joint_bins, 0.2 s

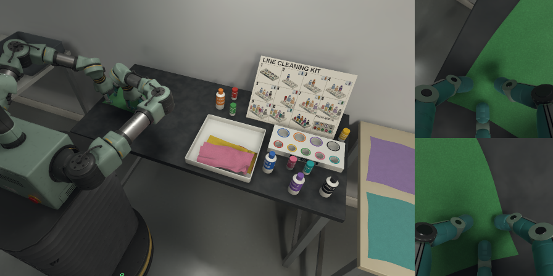R joints 94 18 -95 91 -133 103 11, 572 -60 23, 25 -6 -97, -84 -52 -18, 32, tips 0 -23 147, 20 11 147, -22 14 148. L joints 109 22 -118 95 -113 80 19, 574 117 23, 26 7 -96, 84 -51 19, 32, tips 0 23 146, 20 -12 147, -22 -14 148. Torso joints 241. Base. Camera -251 -732 946, 61 22 -76, 35 -94 0

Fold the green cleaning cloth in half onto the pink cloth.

132 127 128 124 133 131 123 64 128 128 128 128 128 128 128 128 128 130 127 129 123 134 131 121 62 128 128 128 128 128 128 128 129 128 128 128 128 128
